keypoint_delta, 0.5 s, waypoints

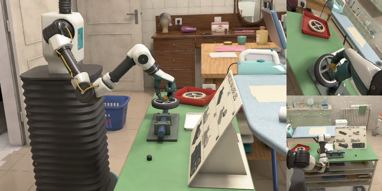R 75 479 1576, 0 100 0, 94 0 34, 24, tips 15 27 124, 24 65 126, 7 66 126, -10 40 66, -21 39 59. Base. Camera 588, -1 29 96, 100 4 0

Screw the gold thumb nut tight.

R500501500521501531480501468t501516496i498489497m499489496r499500494l501501495 B500500500
